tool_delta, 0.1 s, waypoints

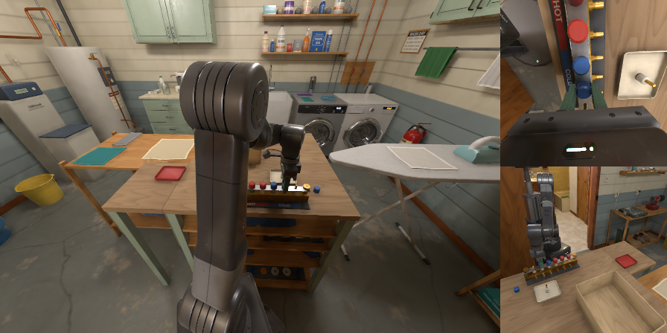R 145 469 518, 0 100 0, 5 0 100, 27. Base. Camera 1415, 0 58 81, 100 0 0

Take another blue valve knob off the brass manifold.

R499501478500500501473 B501500499
